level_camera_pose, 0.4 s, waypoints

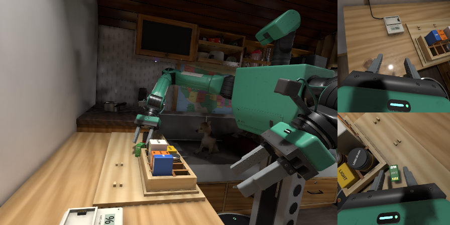R -97 258 762, -18 80 -57, -95 0 31, 51. L 147 149 299, -69 71 13, 17 -1 98, 60. Camera 1096, 1 15 99, 100 -10 0
R476564441482580443405500531051 L537537325431571513517499598060

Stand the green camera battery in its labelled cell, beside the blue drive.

R476567440482580443405500531051
